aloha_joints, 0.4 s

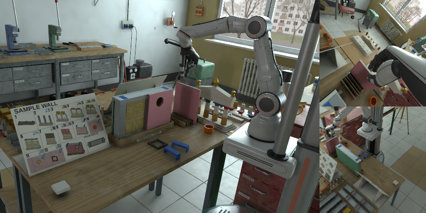R joints 1 16 92 -60 79 66, 650 -131 330, -1 2 -100, 25 -97 -2, 18, tips 21 47 176, 34 86 178, 9 86 178, -14 57 94, -30 56 84. Torso joints 524. Base. Camera -251 1315 759, 55 -75 -36, -78 -62 9
[0.021, 0.279, 1.606, -1.055, 1.372, 1.149, 0.13, 0.021, 0.047, 0.176, 0.034, 0.086, 0.178, 0.009, 0.086, 0.178, -0.014, 0.057, 0.094, -0.030, 0.056, 0.084, 0.524, 0.000, 0.000, 0.000]

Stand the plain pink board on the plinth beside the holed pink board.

[0.049, 0.345, 1.578, -1.124, 1.527, 1.316, 0.13, 0.021, 0.046, 0.177, 0.034, 0.086, 0.178, 0.009, 0.086, 0.178, -0.014, 0.057, 0.094, -0.030, 0.056, 0.084, 0.524, 0.000, 0.000, 0.000]
